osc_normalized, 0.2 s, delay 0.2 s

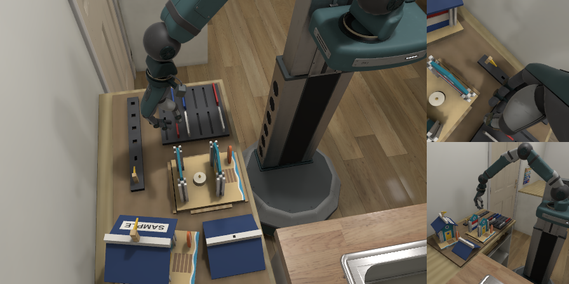R 194 -543 1067, 3 47 -88, 1 -88 -47, 12, tips 16 34 124, 21 60 125, 4 61 125. Base. Camera 716 -543 1741, -54 11 -83, 19 98 1

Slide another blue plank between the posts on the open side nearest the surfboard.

[-0.250, 0.016, -0.168, -0.112, 0.017, -0.003, 0.72, 0.000, 0.000, 0.000, 0.000, 0.000, 0.000, 0.000, 0.000, 0.000, 0.000, 0.000, 0.000]
